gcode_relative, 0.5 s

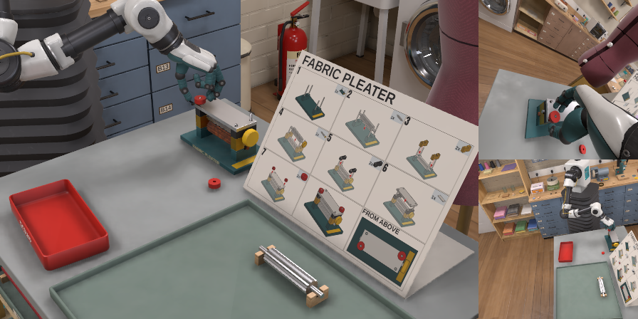R 423 -334 119, 0 1 -100, 99 12 0, 32, tips 15 24 124, 24 71 125, 6 70 125, -10 40 65, -21 39 58. Base. Camera 429 -1702 786, 5 85 -52, 100 -6 0

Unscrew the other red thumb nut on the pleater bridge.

G91 G1 X0.2 Y0.6 Z-0.1 A0.1 B0.2 C-55.6 S32.5
M100 (little) -0.3 -0.3 2.1
